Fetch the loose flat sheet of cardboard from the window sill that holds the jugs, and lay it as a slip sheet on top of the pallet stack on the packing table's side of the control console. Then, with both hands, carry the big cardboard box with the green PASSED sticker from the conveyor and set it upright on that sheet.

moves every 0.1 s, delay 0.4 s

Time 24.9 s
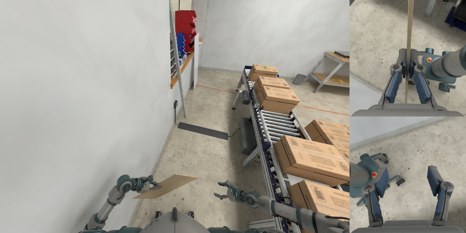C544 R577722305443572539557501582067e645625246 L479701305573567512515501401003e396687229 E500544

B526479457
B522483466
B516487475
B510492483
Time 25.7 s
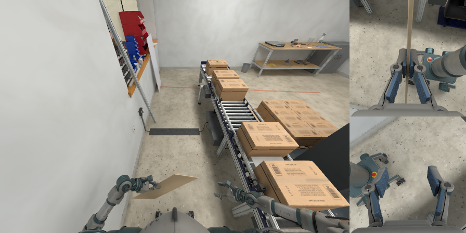C544 R576722305442572539557501582067e645625244 L477701305573567512516501401003e394686233 E500544

hold
hold
hold
hold
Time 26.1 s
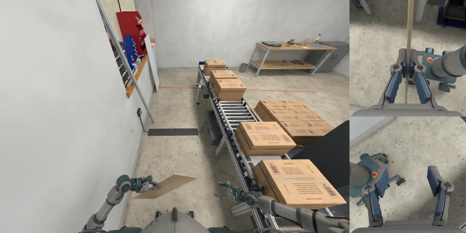C544 R576722306442572539557501582067e646625245 L478701306573567512516501401003e395686235 E500544

hold
hold
hold
B501500500
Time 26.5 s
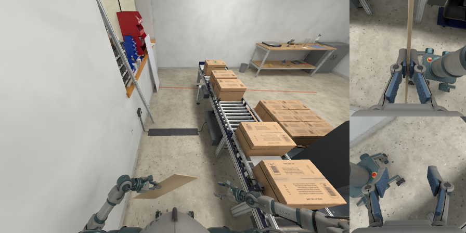C544 R577722306442572539557501582067e647625245 L479701306573567512516501401003e396687236 E500544

B504500500
B508500500
B511499500
B515499500
B518499500
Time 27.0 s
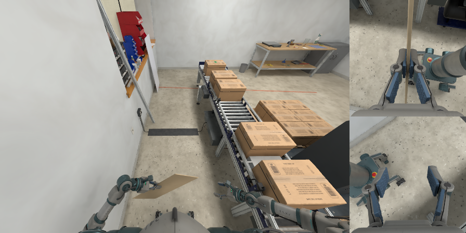C544 R577722306442572539557501582067e647625245 L479701306573567512516501401003e396687236 E500544

B521499500
B525499500
B529499500
B531498500
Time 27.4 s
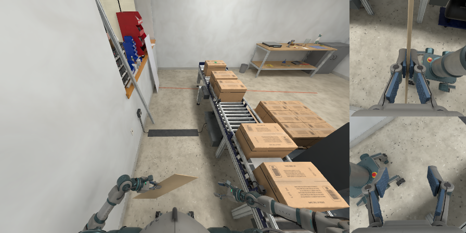C544 R577722306442572539557501582067e647625245 L479701306573567512516501401003e396687235 E500544

B534498500
B538498500
B541498500
B543498500
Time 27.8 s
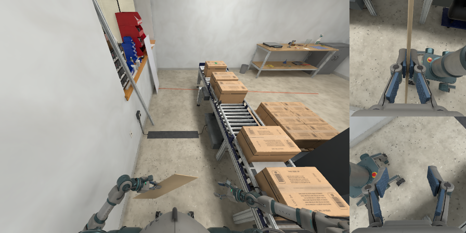C544 R577722306442572539557501582067e647625244 L479701306573567512516501401003e396687235 E500544

B546498500
B549498500
B552498500
B554497500
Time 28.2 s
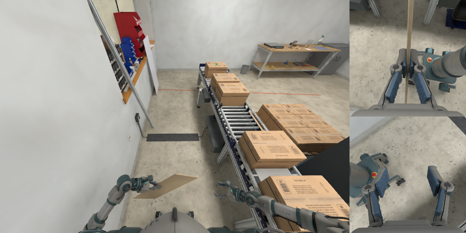C544 R577722306442572539557501582067e647625243 L479701306573567512516501401003e396687234 E500544

B557497500
B559497500
B561497500
B563497500
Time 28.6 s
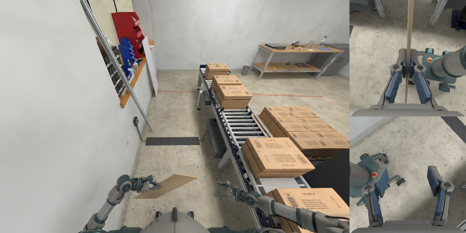C544 R577722306442572539557501582067e647625243 L479701306573567512516501401003e396687233 E500544

B565497499
B566497499
B568497500
B570497500
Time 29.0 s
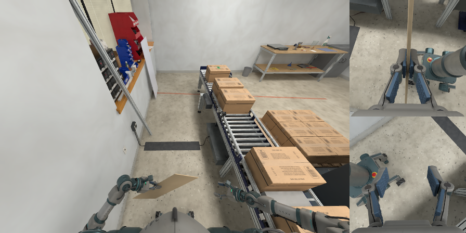C544 R577722306442572539557501582067e647625242 L479701306573567512516501401003e396687233 E500544

B571496500
B572496500
B573496500
B574497500
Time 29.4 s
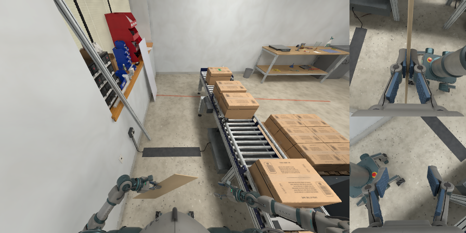C544 R577722306442572539557501582067e647625242 L479701306573567512516501401003e396687232 E500544

B574497500
B575497500
B576496500
B576496500
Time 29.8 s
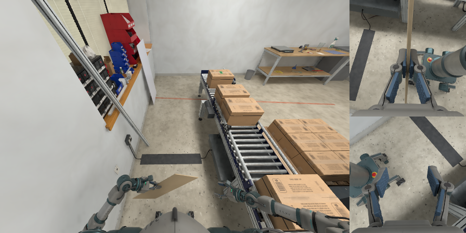C544 R577722306442572539557501582067e646625241 L479701306573567512516501401003e396687232 E500544

B575496500
B575496500
B575496500
B575497500
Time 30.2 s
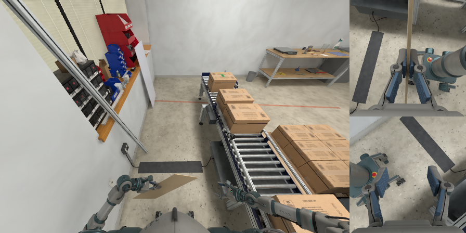C544 R577722306442572539557501582067e647625241 L479701306573567512516501401003e396687232 E500544

B574497500
B573497500
B573496500
B572496500
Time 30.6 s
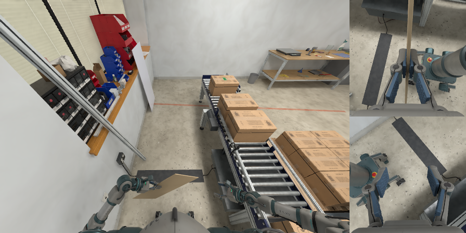C544 R577722306442572539557501582067e646625241 L479701306573567512516501401003e396687232 E500544

B570496500
B568497500
B567497500
B566497500
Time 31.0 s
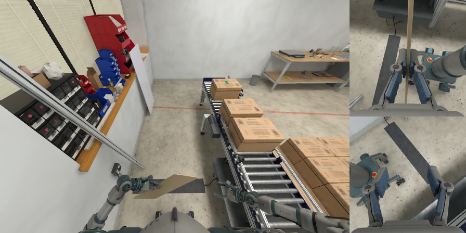C544 R577722306442572539557501582067e647625241 L479701306573567512516501401003e396687232 E500544

B564497500
B562497500
B560497500
B558497500
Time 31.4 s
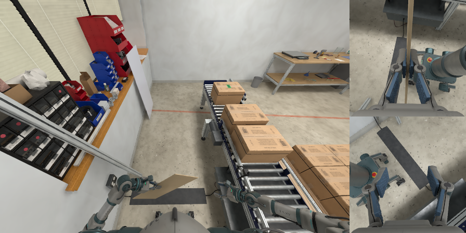C544 R577722306442572539557501582067e646625241 L479701306573567512516501401003e396687232 E500544

B555497499
B553497499
B552498500
B549498500
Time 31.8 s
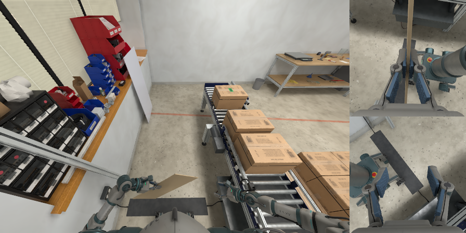C544 R577722306442572539557501582067e647625241 L479701306573567512516501401003e396687232 E500544

B546498500
B542498500
B538498501
B534498500
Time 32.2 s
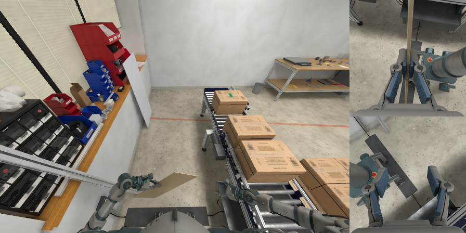C542 R576721316442571540557500582067e646629258 L478701316573567513515503401003e396689250 E500544

B531498500
B527499500
B524499500
B522499499
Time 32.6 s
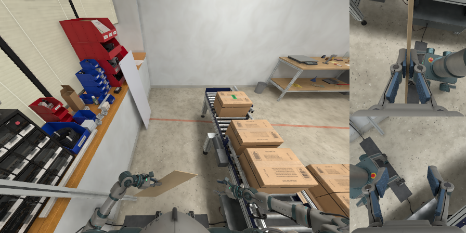C544 R577723310442572538557502582067e647629246 L479702310573567511516500401003e398688239 E500544

B520499500
B517499500
B514499500
B511500500
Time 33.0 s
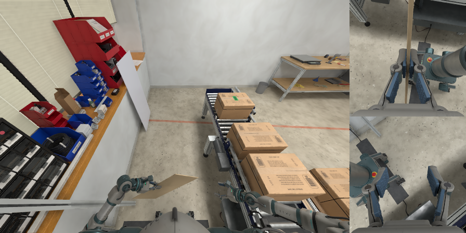C544 R577722306442572539557501582067e646625244 L479701306573567512516501401003e396687234 E500544

B507500500
hold
hold
hold
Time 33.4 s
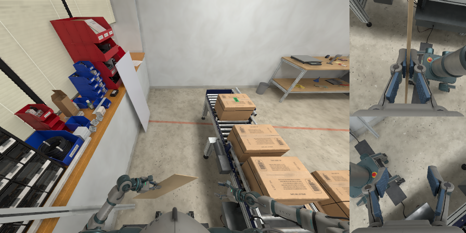C544 R577722305442572539557501582067e647625244 L479701305573567512516501401003e396687234 E500544

B501500500
B503500500
B506500500
B509500500
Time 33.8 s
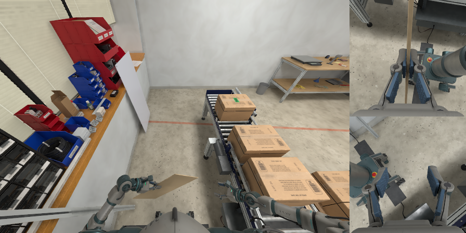C544 R577722306442572539557501582067e647625245 L479701306573567512516501401003e396687236 E500544

B513500500
B517500500
B520500500
B524500500
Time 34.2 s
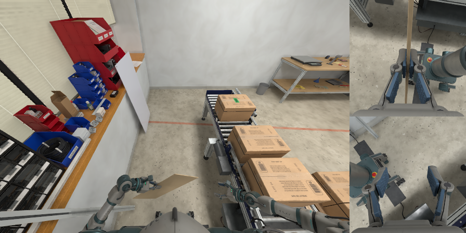C544 R577722306442572539557501582067e647625245 L479701306573567512516501401003e396687236 E500544

B527500500
B530500500
B533500500
B537500500
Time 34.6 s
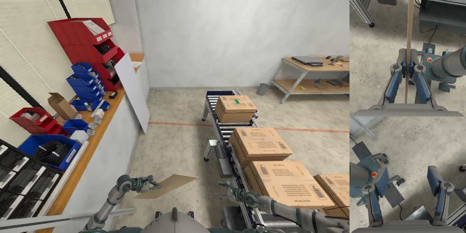C544 R577722306442572539557501582067e647625244 L479701306573567512516501401003e396687235 E500544

B540500500
B542500500
B545500500
B548500500
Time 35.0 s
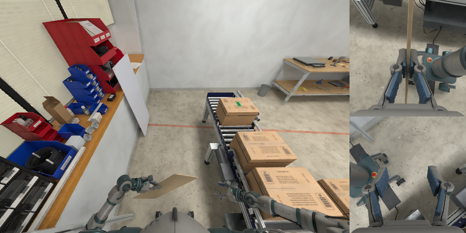C544 R577722306442572539557501582067e647625244 L479701306573567512516501401003e396687234 E500544

B551500500
B553500500
B556500500
B560500500
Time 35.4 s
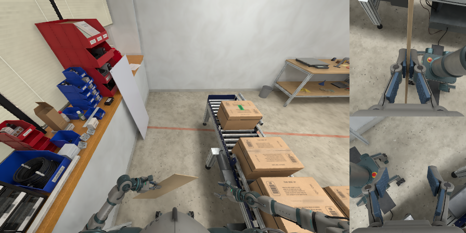C544 R577722306442572539557501582067e647625243 L479701306573567512516501401003e396687234 E500544

B563500500
B564500499
B564500499
B564500500
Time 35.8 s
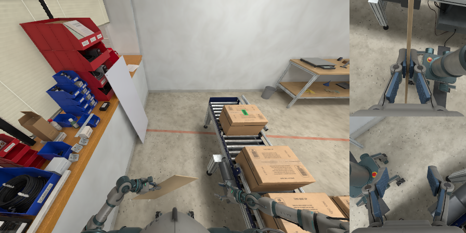C545 R576722300442572539557502582067e646625233 L478701300573567512516500401003e395687223 E500544

B564500500
B567500500
B570500500
B573500500
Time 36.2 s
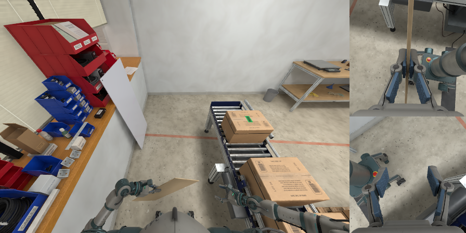C544 R577721302443571540557500582067e648623239 L479700302573567513515502401003e396685227 E500544

B574500500
B574501500
B574501500
B575500500
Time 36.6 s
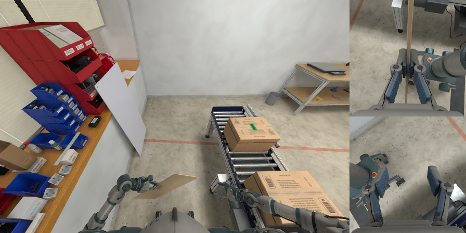C545 R576722305442572539557502582067e646625239 L479701305573567512515500401003e396687230 E500544

B575499500
B576500500
B576500500
B575500500
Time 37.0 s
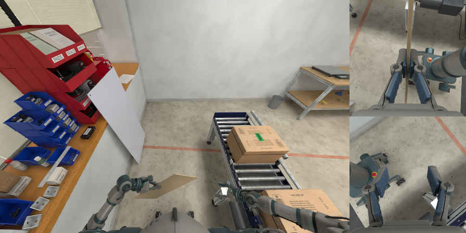C544 R577722306442572539557501582067e647625242 L479701306573567512516501401003e396687232 E500544

B575500500
B575500500
B575500500
B574500500
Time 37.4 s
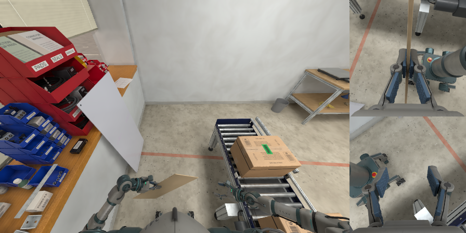C544 R577722306442572539557501582067e647625241 L479701306573567512516501401003e396687232 E500544

B573500499
B571500499
B570500500
B569500500
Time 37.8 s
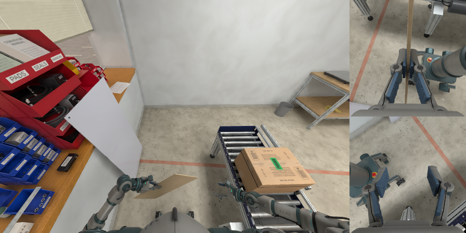C544 R577722306442572539557501582067e647625241 L479701306573567512516501401003e396687231 E500544

B568500500
B566500500
B564500500
B563500500
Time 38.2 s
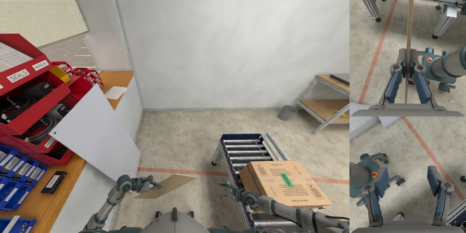C544 R577722306442572539557501582067e647625241 L479701306573567512516501401003e396687232 E500544

B561500500
B558500500
B555500500
B553500500
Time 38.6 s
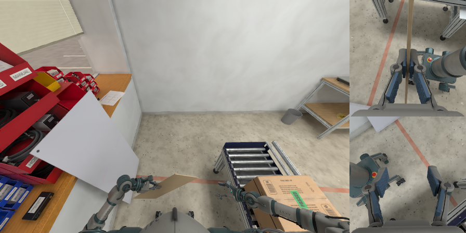C544 R577722306442572539557501582067e647625241 L479701306573567512516501401003e396687232 E500544

B551500500
B548500500
B546500500
B543500500
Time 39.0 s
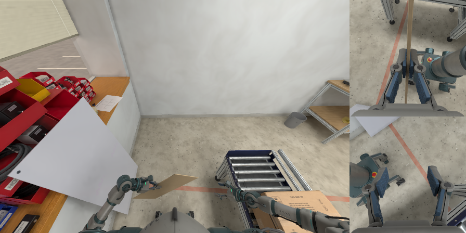C544 R577722306442572539557501582067e647625242 L479701306573567512516501401003e396687232 E500544

B540500500
B536500500
B533500500
B530500500
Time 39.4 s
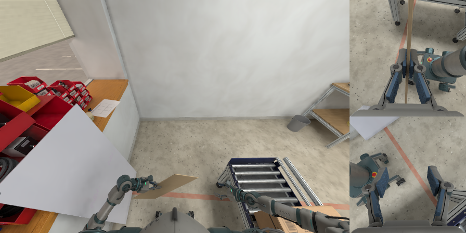C544 R577722306442572539557501582067e647625242 L479701306573567512516501401003e396687233 E500544

B527500500
B524500500
B521500500
B517500500
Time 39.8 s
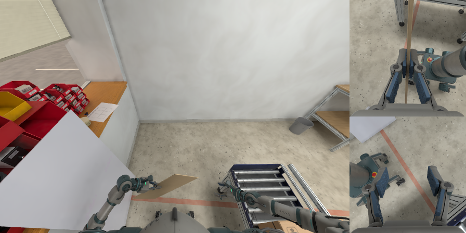C544 R577722306442572539557501582067e647625243 L479701306573567512516501401003e396687234 E500544

B513501500
B510501500
B507500500
hold
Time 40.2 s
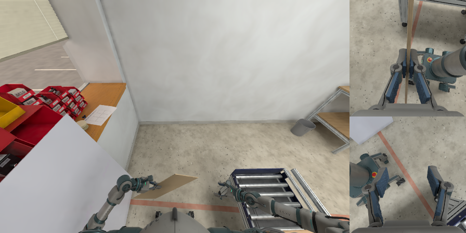C544 R577722306442572539557501582067e647625244 L479701306573567512516501401003e396687234 E500544

hold
hold
hold
B502500499
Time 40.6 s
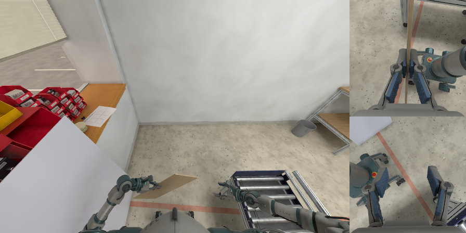C544 R577722306442572539557501582067e647625244 L479701306573567512516501401003e396687235 E500544

B506501496
B510501494
B513501492
B516501489
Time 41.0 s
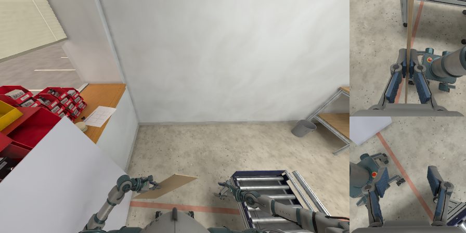C544 R577722306442572539557501582067e647625245 L479701306573567512516501401003e396687236 E500544

B520501487
B524501485
B527501483
B530501481
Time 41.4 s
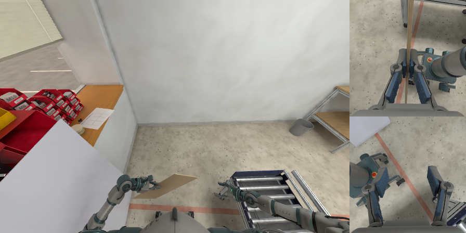C544 R577722306442572539557501582067e647625245 L479701306573567512516501401003e396687235 E500544

B533501479
B536502477
B540502475
B543502473
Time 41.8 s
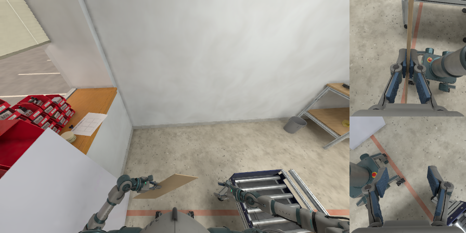C544 R577722306442572539557501582067e647625245 L479701306573567512516501401003e397687234 E500544

B546501471
B548501469
B551502467
B554502465
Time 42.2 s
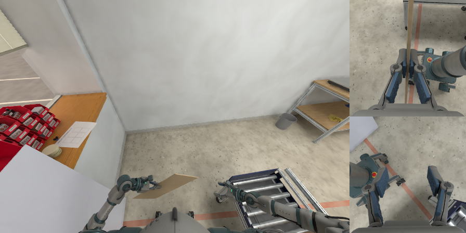C544 R577722306442572539557501582067e647625245 L479701306573567512516501401003e397687233 E500544

B556502464
B558502463
B561502461
B563501460
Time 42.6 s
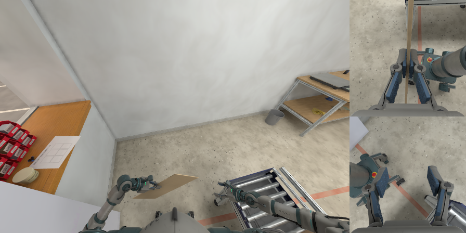C544 R577722306442572539557501582067e647625245 L479701306573567512516501401003e397687232 E500544

B565501459
B567501457
B568502456
B570502456
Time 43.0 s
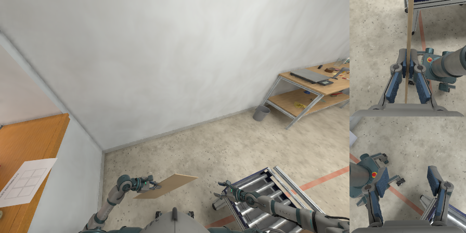C544 R577722306443572539557501582067e648625244 L479701306573567512516501401003e397687231 E500544

B571502455
B572501454
B573501453
B574502453
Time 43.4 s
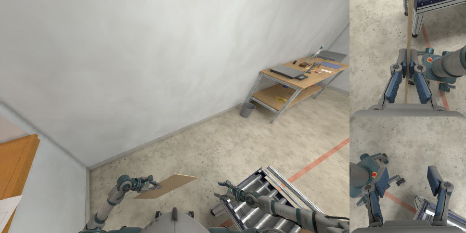C544 R577722306443572539557501582067e647625244 L479701306573567512516501401003e397687230 E500544

B574502453
B575501452
B576501452
B576502452
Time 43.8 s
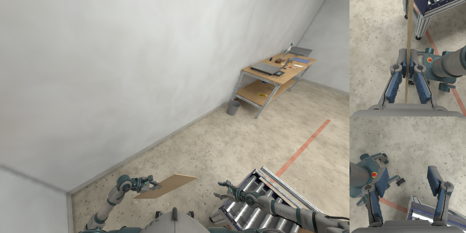C544 R577722306443572539557501582067e648625244 L479701306573567512516501401003e398687230 E500544

B575501451
B575501452
B575502452
B575502452
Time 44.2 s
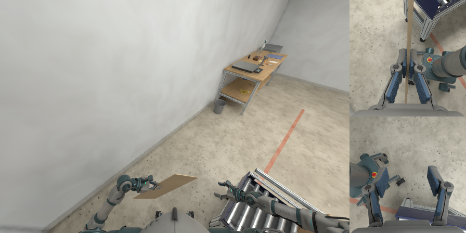C544 R577722306443572539557501582067e648625244 L479701306573567512516501401003e398687230 E500544

B574501453
B573501454
B571501454
B570502455
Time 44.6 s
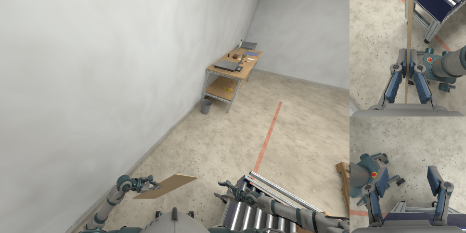C544 R577722306443572539557501582067e648625244 L479701306573567512516501401003e397687230 E500544

B569502456
B568502457
B566501458
B564501459
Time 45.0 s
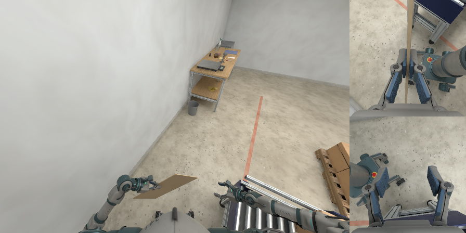C544 R577722306443572539557501582067e648625243 L479701306573567512515501401003e398687230 E500544

B563502460
B561502461
B558502463
B555501465
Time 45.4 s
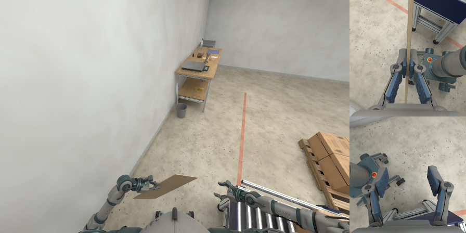C544 R577722306443572539557501582067e648625243 L479701306573567512516501401003e398687230 E500544

B553501466
B551502468
B548502469
B545502471
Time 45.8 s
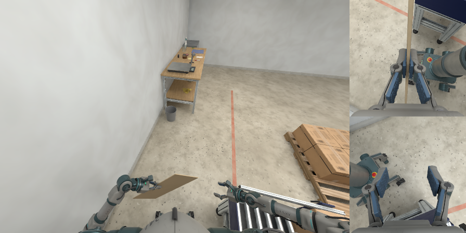C544 R577722306443572539557501582067e647625243 L479701306573567512515501401003e397687231 E500544

B542502473
B539502475
B535501477
B532501479
